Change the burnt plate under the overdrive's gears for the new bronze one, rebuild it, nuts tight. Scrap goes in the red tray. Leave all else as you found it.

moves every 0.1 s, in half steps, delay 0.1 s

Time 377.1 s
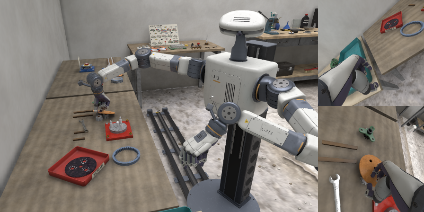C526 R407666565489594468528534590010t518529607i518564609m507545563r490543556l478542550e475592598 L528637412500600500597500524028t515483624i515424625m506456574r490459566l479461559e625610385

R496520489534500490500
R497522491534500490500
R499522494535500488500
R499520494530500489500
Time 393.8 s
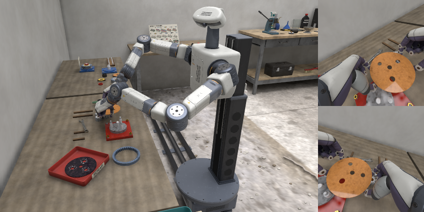C526 R428653566500595468400501505028t515517624i515576625m507544575r490540567l478539560e472583658 L426653534503594534600498496026t512482624i515424625m506457573r490459565l479461559e518624473

R585498419500550500500 L530498444502552500500i500502500
R573506429500542500500 L528506454502544498500
R556514443500532500500 L522516465502534498500i501501500
R533522463500520500500t504504500 L515522482502522498500t504500500
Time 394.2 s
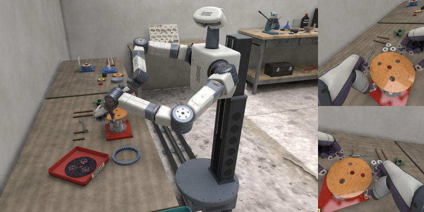C526 R444654552489595469407501537028t515517624i515576625m507544575r490540567l478539560e468583636 L432654522514594532593498464026t511482624i514424625m506457572r490459565l478461558e523623468

R513522484 L507524497
R501516496 L503518505500504500500
hold
hold
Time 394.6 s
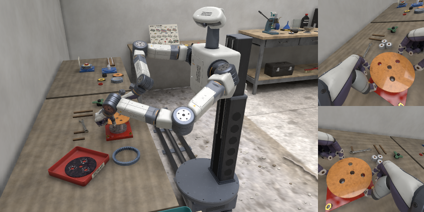C526 R448658548487595471410501545028t515517625i515576625m507544575r490540567l478539560e468587628 L433659518518593532589498455026t512482624i514424625m506457572r490459565l478461558e523625468

hold
R501502496498504502500t504504499 L503502509500504502500m500500501
R502508498498506502500i500498500 L502508511498506502500l501500501
R502514498498504502500 L502514511
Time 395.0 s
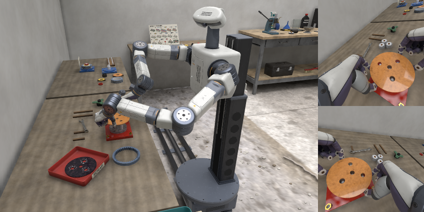C526 R448659548487595470411501545027t515517624i515576625m507544575r490540567l478539560e468587628 L433659518517593531589498455026t512482624i514424625m506457573r490459565l478461558e524625468

R500516498 L503518507e502502500
R498516498t505503500 L503518507
R498514498 L503514505
R496510497 L503512507
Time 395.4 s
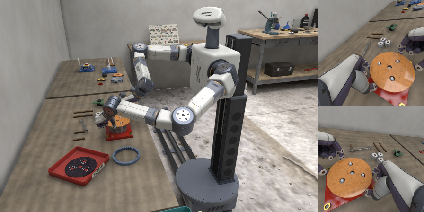C526 R449662548486594470411501546027t515518624i515577625m507544575r490540567l478539560e468589627 L433662519518594530588498453026t512482624i514424625m506457573r490459565l479461559e523626468

R496508497i501497500 L503510505
hold
Rt504503500 L503502507
R498496498i501498500 L503500507
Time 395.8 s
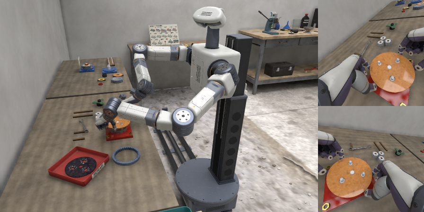C526 R449665548486594470411501546027t515518624i515576625m507544575r490540567l478539560e467591627 L433664519518594530589498453027t512482624i515423625m506457573r490459565l479461559e524627469

hold
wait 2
R498504498 L503506507
R498512498 L503514507
R498520498i502498500 L503522507
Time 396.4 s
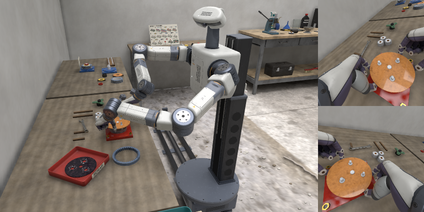C526 R449665548486594470411501547027t515518624i515576625m507544575r490540567l478539560e467591627 L433665519517594530588498453027t512482624i515423625m506457573r490459565l479461559e524627469

R496522497t504502500 L503522507
R498518498 L503520507
R499512496i501497500 L503514507
L503508505
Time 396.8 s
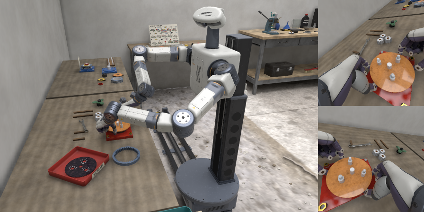C526 R449670548486594470412501547028t515517624i516577626m507544575r490540567l478539560e467593626 L433669519517594530588498453027t512482624i515424625m506457573r490459565l479461559e524629470

Ri500497500
L503500507
hold
Rt503503501
R498498500t503499501i500501500 L501498504t503500500i501501500
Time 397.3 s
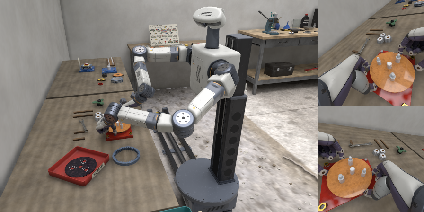C526 R449670548485594470412501547028t515517624i515576626m507544575r490540567l478539560e467594626 L433670519517594530588498453027t512482624i515424625m506457573r490459565l479461559e524629470

R500498502 L500498500t503502500i501499500r500500501
R501498504t504499500i501502500 L498498498t503503500i500498500m500500501
R503498507t504499500 L499498496i500497500l500500501
R505498509i500502500 L497498493t502503500
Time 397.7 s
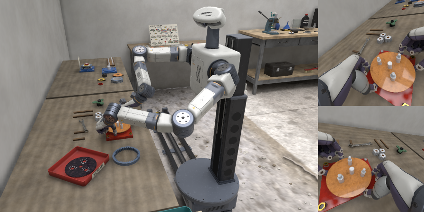C526 R449670548485594470411501546030t516515625i516578626m507544575r490540567l478539560e467594626 L433670519518594530588498453030t513484624i515422625m506457574r490459566l479461559e524629470

R505500509t501499499 L497500491t502502500
R503500509 L495500493
R503500507t497499500 L497502493
R501494504t497500500 L499494496
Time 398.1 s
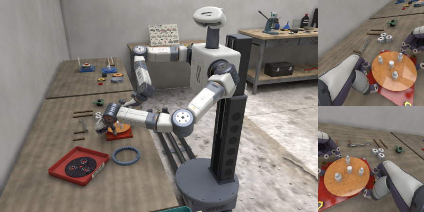C526 R450670550485594470412501547032t518514624i515579626m507544575r490540567l478539560e467594628 L432670517518594530588498453032t515486624i515421625m506457574r490459566l479461560e524629470

R502486500 L500486498t500499500
R500470500 L500468500
R500454500 L500454500500500502500
R500438500500500502500 L500438500
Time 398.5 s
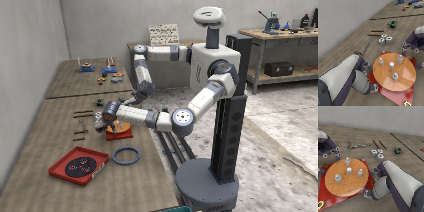C526 R450666550485594470412501547032t515515625i515579626m507544575r490540567l478539560e467592628 L432666517518594530588499453032t515486624i515421625m506457574r490459566l479461560e523628470

R502432498 L500430500500500502500
R502436500 L500434500e496468489
R500454500 L500452500
R498474500500500502500 L500474500
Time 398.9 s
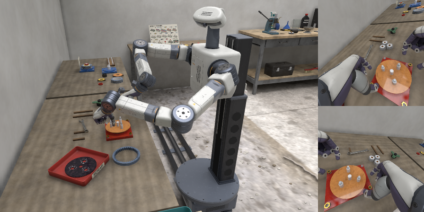C526 R450654550484594470412500547032t515515625i515579626m507544575r490540567l478539560e468585630 L432653517516594530588500453032t515485624i515421625m506457574r490459566l479461560e523623468

L500490500502500500500
R500498500 L500498500
hold
hold
